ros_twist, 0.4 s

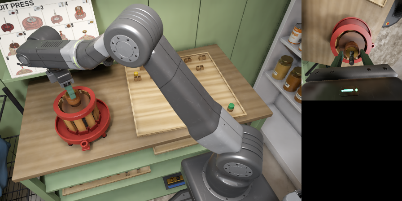R 489 475 243, 0 0 -100, -94 -33 0, 54. Base. Camera -163 300 833, 64 -14 -75, -27 -96 -5

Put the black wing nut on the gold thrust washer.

twist: {linear: {x: 0.025, y: -0.092, z: 0.029}, angular: {x: -0.01, y: 0.00, z: -0.04}}
gripper: {position: 0.054}
cmd_vel: {linear: {x: 0.000, y: 0.000}, angular: {z: 0.000}}
